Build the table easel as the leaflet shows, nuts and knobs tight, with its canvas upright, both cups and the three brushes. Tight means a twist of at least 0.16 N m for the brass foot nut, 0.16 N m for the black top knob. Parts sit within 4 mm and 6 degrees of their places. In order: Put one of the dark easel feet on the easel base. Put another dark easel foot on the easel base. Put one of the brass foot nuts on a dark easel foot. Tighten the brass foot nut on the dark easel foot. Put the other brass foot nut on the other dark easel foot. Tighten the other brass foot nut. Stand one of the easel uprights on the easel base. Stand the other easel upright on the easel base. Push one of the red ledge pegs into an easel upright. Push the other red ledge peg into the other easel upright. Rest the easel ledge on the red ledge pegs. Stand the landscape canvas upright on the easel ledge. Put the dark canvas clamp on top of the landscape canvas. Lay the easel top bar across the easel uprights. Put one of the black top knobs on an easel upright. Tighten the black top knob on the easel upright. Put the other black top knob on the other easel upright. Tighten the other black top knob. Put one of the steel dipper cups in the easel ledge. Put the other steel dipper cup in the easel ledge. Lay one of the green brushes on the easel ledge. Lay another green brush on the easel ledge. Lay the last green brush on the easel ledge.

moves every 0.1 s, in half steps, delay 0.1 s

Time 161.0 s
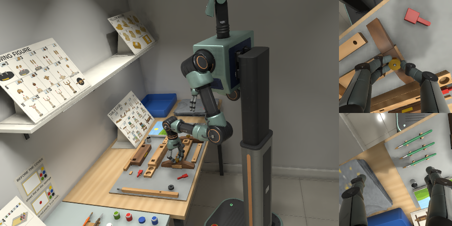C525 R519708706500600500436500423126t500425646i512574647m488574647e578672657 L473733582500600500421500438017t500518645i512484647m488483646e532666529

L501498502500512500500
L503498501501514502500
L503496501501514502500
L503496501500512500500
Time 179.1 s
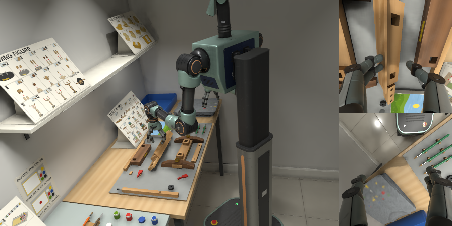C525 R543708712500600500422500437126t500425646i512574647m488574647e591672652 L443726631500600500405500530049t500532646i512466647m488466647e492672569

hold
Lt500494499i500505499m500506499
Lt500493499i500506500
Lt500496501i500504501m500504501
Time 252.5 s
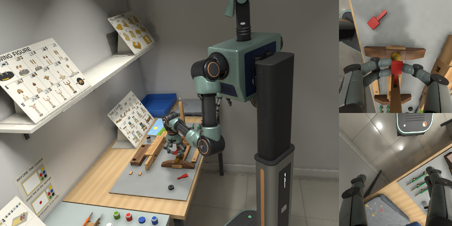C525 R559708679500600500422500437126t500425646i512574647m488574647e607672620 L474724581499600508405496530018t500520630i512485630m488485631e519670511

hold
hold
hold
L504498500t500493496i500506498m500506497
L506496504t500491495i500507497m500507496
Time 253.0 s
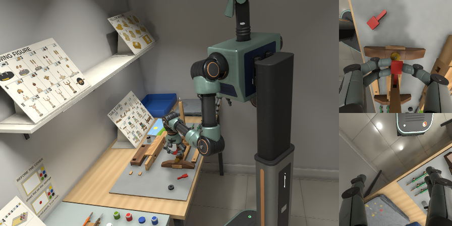C525 R559708679500600500422500437126t500425646i512574647m488574647e606672620 L473724582499600508405497530018t500520630i512485630m488485631e519670511

L505496507498498501500i500508497m500508496
L502498506
L502498504t500491496
L503498503
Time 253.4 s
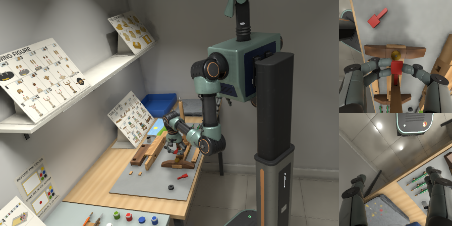C525 R559708679500600500422500437126t500425646i512574647m488574647e606672620 L474723583499600507404497529017t500519629i512486630m488486630e520670513

hold
L503498501
L502498504
L503498507
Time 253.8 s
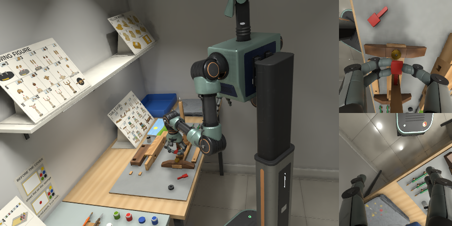C525 R559708679500600500422500437126t500425646i512574647m488574647e607672620 L474723583499600507404497529017t500519629i512486630m488486630e521671514

L504498509
L506498508
L506498508
L504498509
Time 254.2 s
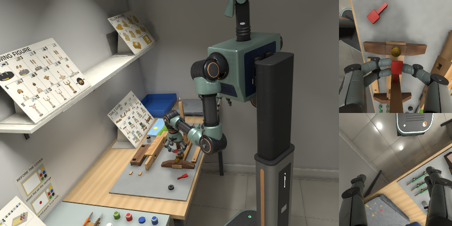C525 R559708679500600500422500437126t500425646i512574647m488574647e606672620 L475723585499600507404497529017t500519629i512486630m488486630e523671517

L503498507
hold
hold
hold
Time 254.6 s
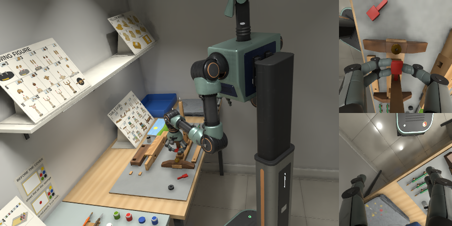C525 R559708679500600500422500437126t500425646i512574647m488574647e607672620 L475723587499600507404497529017t500519629i512486630m488486630e523672519

Lt500495498i500504498m500504498
Lt500499500i500501500m500501500
Lt500501500i500499500m500499500
Lt500503500i500497500m500497500
Lt500504500i500496500m500496500
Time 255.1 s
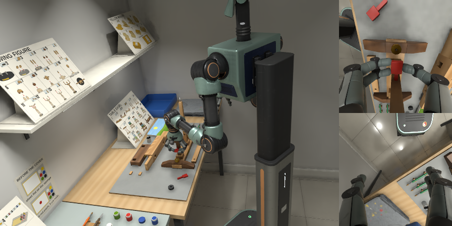C525 R559708679500600500422500437126t500425646i512574647m488574647e607672620 L475723587499600507404497529020t500522630i512484631m488484631e523672519

Lt500506501i500492500m500492500
Lt500503500
Lt500501499
Lt500499499m500498500
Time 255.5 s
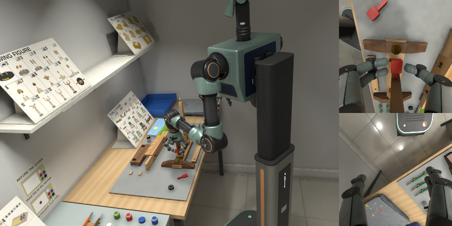C525 R559708679500600500422500437126t500425646i512574647m488574647e607672620 L475723587499600507404497529031t500526630i512477631m488477631e523672519

hold
L499500492
L495500478500502500500
L495500467502502499500
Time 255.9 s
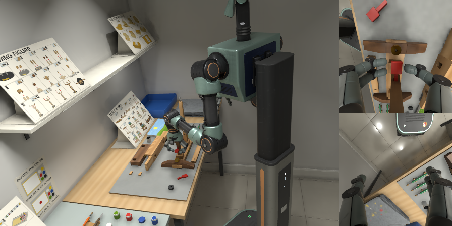C525 R559708680500600500422500437126t500425646i512574647m488574647e607672620 L475723586499600507405497530032t500525630i512476631m488476631e523672518

L500502465
L511502471
L526502480
L528500490
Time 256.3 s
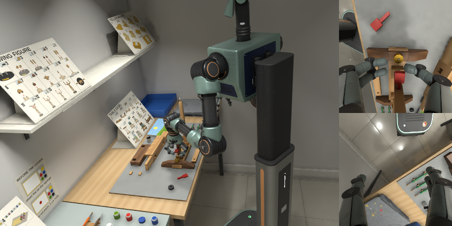C525 R559708679500600500422500437126t500425646i512574647m488574647e607672620 L476724579499600508405497530032t500525630i512476631m488476631e520669509

L518500497
L506498499
hold
hold
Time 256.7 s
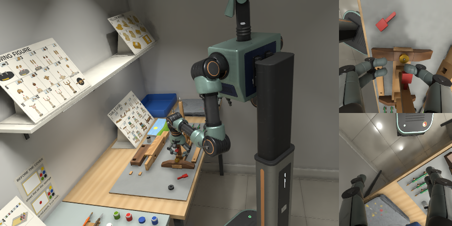C525 R559708680500600500422500437126t500425646i512574647m488574647e606672620 L479724579499600508405497530032t500525630i512476631m488476631e524669508

L502498499
L503498503
L505498507
L503498507
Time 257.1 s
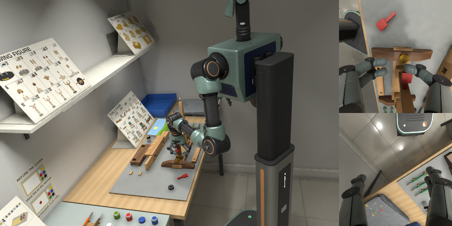C525 R559708679500600500422500437126t500425646i512574647m488574647e606672620 L479724580499600508405497530032t500525630i512476631m488476631e525669509

L503498507
L504498509
L505498511
L505498511
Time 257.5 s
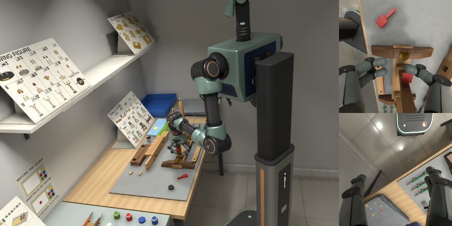C525 R559708679500600500422500437126t500425646i512574647m488574647e606672620 L480724582499600508405497530032t500525630i512476631m488476631e526670512

L507498510
L506498508
hold
hold
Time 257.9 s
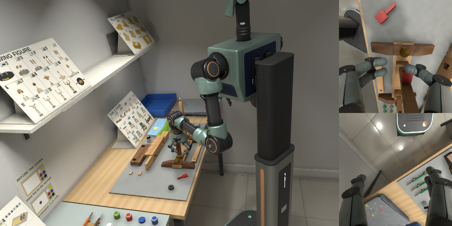C525 R559708679500600500422500437126t500425646i512574647m488574647e606672620 L480724584499600508405497530032t500525630i512476631m488476631e528671515

hold
hold
hold
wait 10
L495486478
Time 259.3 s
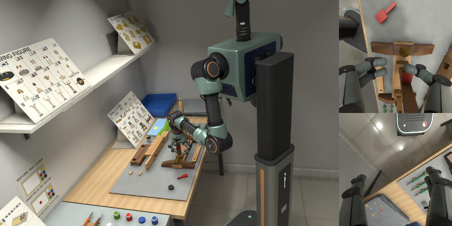C525 R559708679500600500422500437126t500425646i512574647m488574647e606672620 L480724584499600508405497530032t500525630i512476631m488476631e528671515

L488468457
L487444449
L488424457
L493420475
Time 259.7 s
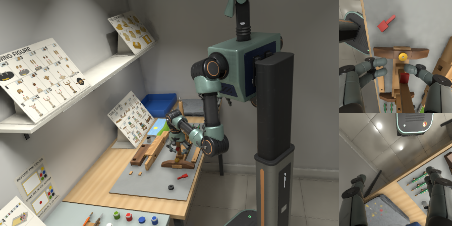C525 R559708679500600500422500437126t500425646i512574647m488574647e607672620 L478716576499600508405496530032t500525630i512476631m488476631e517666501

L499430492
L503458501
L503484501
hold
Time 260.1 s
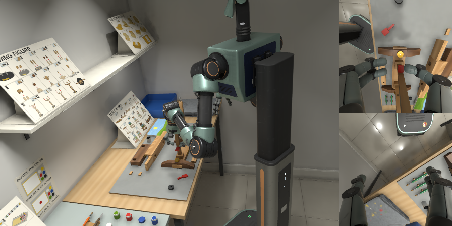C525 R559708679500600500422500437126t500425646i512574647m488574647e606672620 L477704574499600508405496530032t500525630i512476631m488476631e510664498

hold
hold
B499500504
B497500512
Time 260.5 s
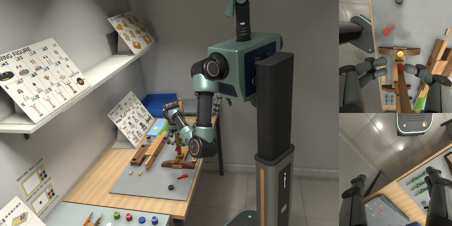C525 R559708679500600500422500437126t500425646i512574647m488574647e606672620 L477704574499600508405497530032t500525630i512476631m488476631e509663498

B494500521
B491500529
B489500537
B486500546
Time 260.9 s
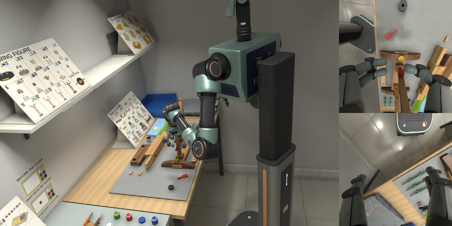C525 R554708677500600500426500433126t500425646i512574647m488574647e605672619 L478704567499600508403497525032t500525630i512476631m488476631e514663493

B484499552
B482499560
B481499565
B480499571
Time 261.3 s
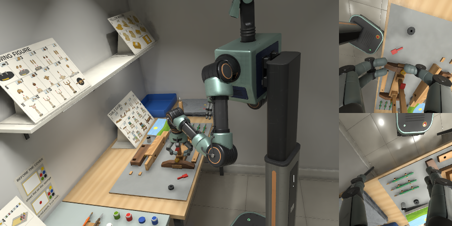C525 R541708666500600500436500423126t500425646i512574647m488574647e599672618 L482704546498600508401497510032t500525630i512476631m488476631e529663479

B478499576
B477499578
B475498583
B476498583
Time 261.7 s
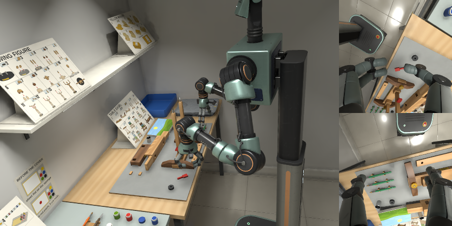C525 R524708648501600500455500411126t500425646i512574647m488574647e592672614 L493704519496600507401497488032t500525630i512476631m488476631e554663463

B475498584
B475499585
B475499585
B476498582
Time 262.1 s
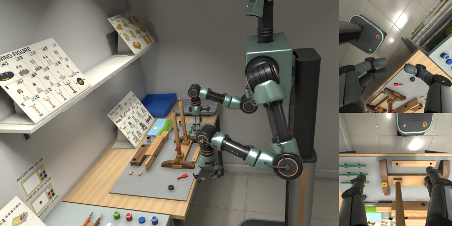C525 R511708624500600500478500402126t500425646i512574647m488574647e585672608 L513704491494600506407497464032t500525630i512476631m488476631e585663452

B477498579
B478499577
B480499571
B481499566
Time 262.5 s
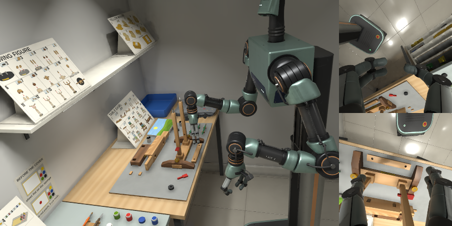C525 R504708599500600500502500400126t500425646i512574647m488574647e580672600 L538704470493600504418497443032t500525630i512476631m488476631e617663449

B482499560
B484500555
B486500547
B489500538
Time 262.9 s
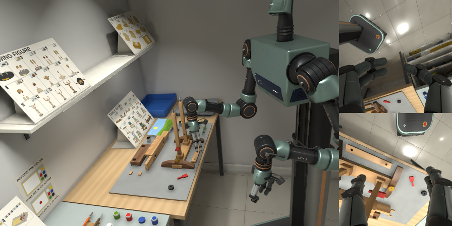C525 R503708579500600500520500402126t500425646i512574647m488574647e578672594 L559704458492600503429497429032t500525630i512476631m488476631e641663452

B491499531
B494499522
B496500514
B498500506
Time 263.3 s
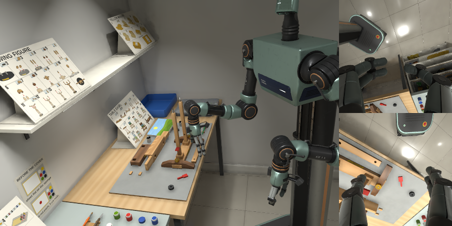C525 R504708569500600500529500404126t500425646i512574647m488574647e577672591 L572704454492600502437497423032t500525630i512476631m488476631e653663455

hold
hold
hold
hold
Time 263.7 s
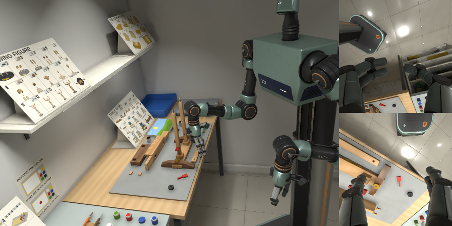C525 R504708568500600500530500405126t500425646i512574647m488574647e577672590 L573704454492600502437497422032t500525630i512476631m488476631e655663456

hold
R483518492498498501500t500505500i500495500m500495500
R462542482498496501500t500512500i500488500m500488500
R446558475498494501500
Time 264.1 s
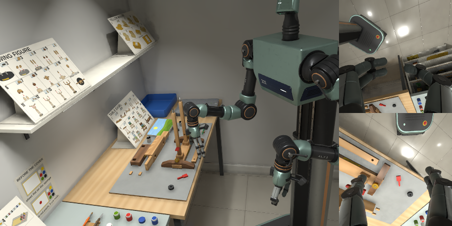C525 R502711567500600500531500405126t500428646i512571647m488571647e576672590 L573704454492600502437497422032t500525630i512476631m488476631e655663456

R438564472497494503500t500510499i500490499m500490499
R435568471497494503500t500507500i500489500m500489500
R440568472497494503500t500506500i500489500m500489500
R456560480497494503500t500506500i500488500m500488500
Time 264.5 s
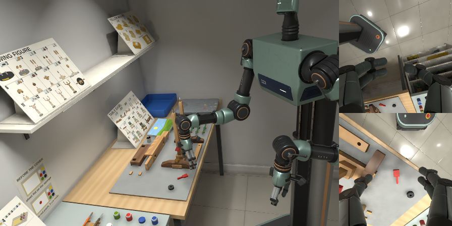C525 R487727560499600498536499407096t500441646i512554647m488554647e563668585 L573704454492600502437497422032t500525630i512476631m488476631e655663456

R473548488t500506500i500489499m500489499
R488528497t500507500i500488494m500488494
R498510501t500508500i500488489m500488489
Rt500509499i500487485m500487485
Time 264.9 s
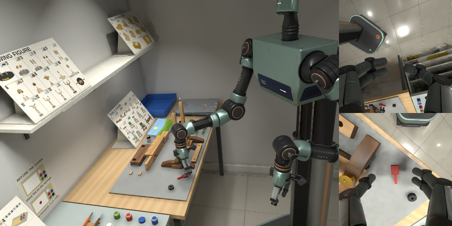C525 R483734558499600497537498407076t500448646i512541644m488541644e559666584 L573704454492600502437497422032t500525630i512476631m488476631e655663456

R503498501t500509495i500489489m500489489
Rt500509492i500497494m500497494
Rt500509488i500497498m500497498
Rt500512488i500497500m500497500
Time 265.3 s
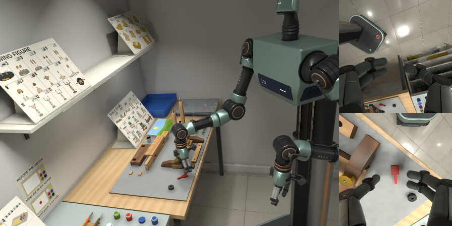C525 R483734558498600497537498407053t500460640i512530631m488530631e559666584 L573704454492600502437497422032t500525630i512476631m488476631e655663456

Rt500510491i500497500m500497500
Rt500504500
Rt500502503i500494498m500494498
Rt500498500i500499500m500499500
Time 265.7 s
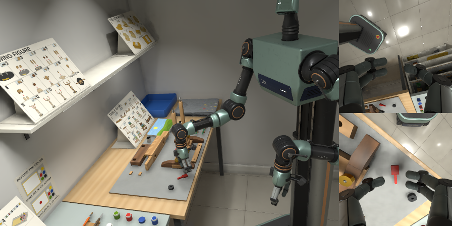C525 R483734558498600497537498407040t500470631i512527631m488527631e559666584 L573704454492600502437497422032t500525630i512476631m488476631e655663456

Rt500501497i500501500m500501500
hold
Rt500502498
hold
Rt500501500
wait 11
R501496502
hold
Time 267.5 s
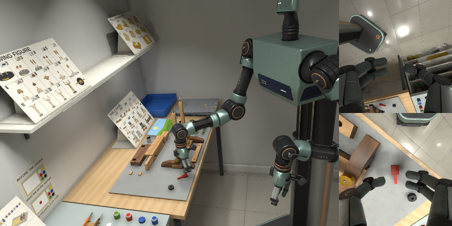C525 R483734558498600497537498407038t500472629i512527630m488527630e559666584 L573704454492600502437497422032t500525630i512476631m488476631e655663456

hold
hold
R501514502
R501532502
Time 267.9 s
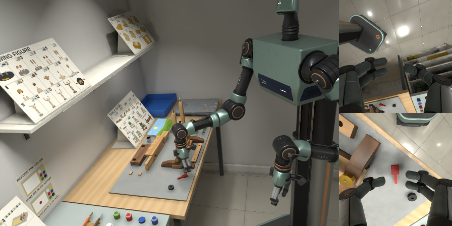C525 R483735558498600497537498407038t500472629i512527630m488527630e559666584 L573704454492600502437497422032t500525630i512476631m488476631e655663456

R501540502
R501538502501500502500
R501534502
R503526501
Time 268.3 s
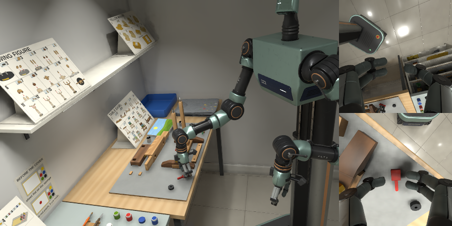C525 R483743558498600498537499407038t500472629i512527630m488527630e558665583 L573704454492600502437497422032t500525630i512476631m488476631e655663456

R503514501
hold
hold
hold
R500500500
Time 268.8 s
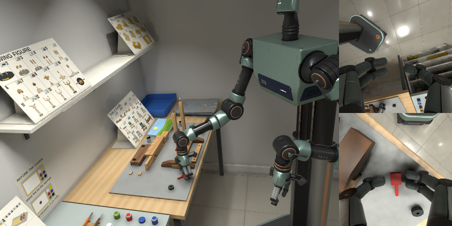C525 R483745558498600498537499407038t500472629i512527630m488527630e557665583 L573704454492600502437497422032t500525630i512476631m488476631e655663456

R500504500
R500506500
R500508500
hold
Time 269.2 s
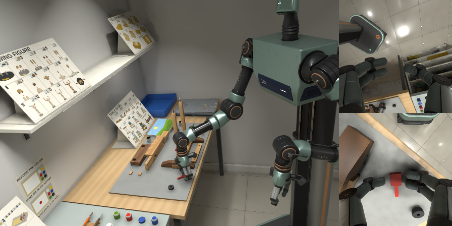C525 R482747558498600498537499407038t500472629i512527630m488527630e556664583 L573704454492600502437497422032t500525630i512476631m488476631e655663456

R503498501
Ri500500501
R501498502
hold
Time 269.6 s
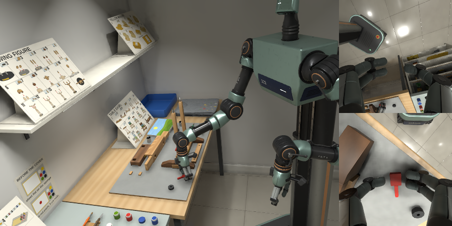C525 R482746558498600498537499407038t500472629i512527630m488527630e556665583 L573704454492600502437497422032t500525630i512476631m488476631e655663456

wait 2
Rt500505500i500495500m500495500
hold
Ri500495500
Rt500503500i500495500m500495500
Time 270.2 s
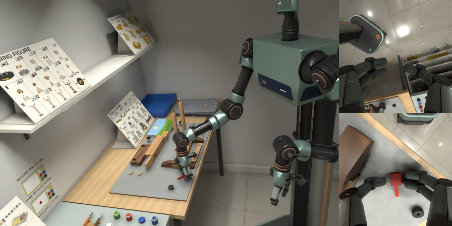C525 R482746558498600498537499407031t500475630i512524631m488523630e556665583 L573704454492600502437497422032t500525630i512476631m488476631e655663456

Ri500495500m500495500
R503500501t500502500i500495500m500495500
R503504501t500503500i500495500m500495500
Rt500504500i500495500m500495500
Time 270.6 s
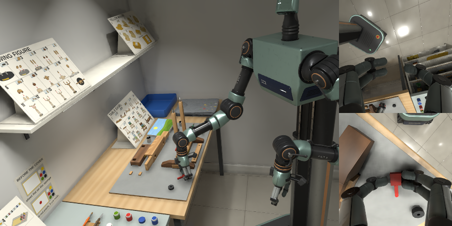C525 R482746558498600498537499407024t500477630i512519631m488519630e556665583 L573704454492600502437497422032t500525630i512476631m488476631e655663456

R502506499i500495500m500495500
Rt500499500i500495500m500495500
R502504499t500501500i500499500m500500499
Rt500503499i500499499m500499499
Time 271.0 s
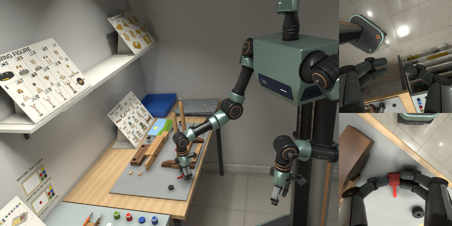C525 R482747558498600498537499407019t500478629i512515630m488514631e556664582 L573704454492600502437497422032t500525630i512476631m488476631e655663456

Rt500505498i500498499m500499498
Rm500498499
Rt500505499i500496499m500496499
hold
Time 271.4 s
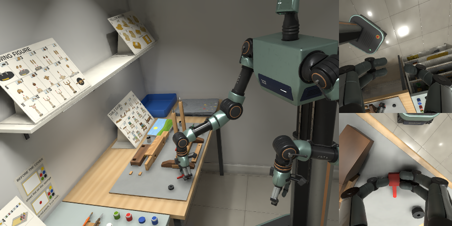C525 R482747558498600498537499407018t500480628i512515630m488515630e556664583 L573704454492600502437497422032t500525630i512476631m488476631e655663456

hold
R503492501
R503484503
R501470502497500499500
R504458505
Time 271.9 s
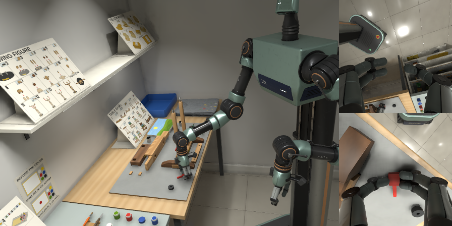C525 R483745558498600498537499407018t500480629i512515630m488514631e557665583 L573704454492600502437497422032t500525630i512476631m488476631e655663456

R517446523500496500500
R531444547500490500500
R545458570500486500500
R556474585500484500500
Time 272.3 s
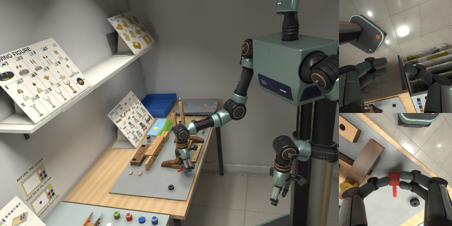C525 R487734564498600497541498409018t500480629i512515630m488514631e566669591 L573704453492600502437497422032t500525630i512476631m488476631e655663456

R561484591499484498500
R562484593499482498500
R558484590500482500500
R561484591500482500500
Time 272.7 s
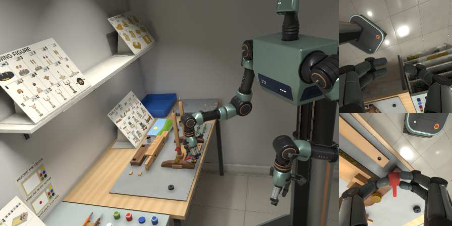C525 R498731581498600496551498414018t500480629i512515630m488514631e575671606 L573704454492600502437497422032t500525630i512476631m488476631e655663456

R561484591500484500500
R558484590500484500500
R557484593499482498500
R556482594499482498500
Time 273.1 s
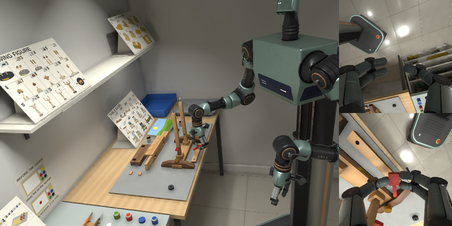C525 R512727603498600497562498422018t500480629i512515630m488514631e587661638 L573704454492600502437497422032t500525630i512476631m488476631e655663456

R544484597500478500500
R526486602500474500500
R499486603500470500500
R472488597500468500500
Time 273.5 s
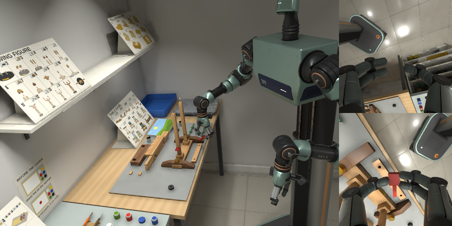C525 R519724624499600496575498434018t500480629i512515630m488514631e585637662 L573704454492600502437497422032t500525630i512476631m488476631e655663456

R448494588500466500500
R431496582500466500500
R423498574500466500500
R423498568500468500500
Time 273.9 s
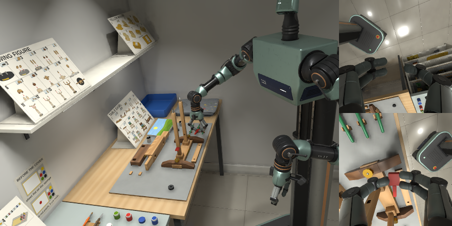C525 R509723640500600496587498451018t500480629i512515630m488514631e579633664 L573704454492600502437497422032t500525630i512476631m488476631e655663456

R438498538500474500500
R454498509503482501500
R476498495
hold
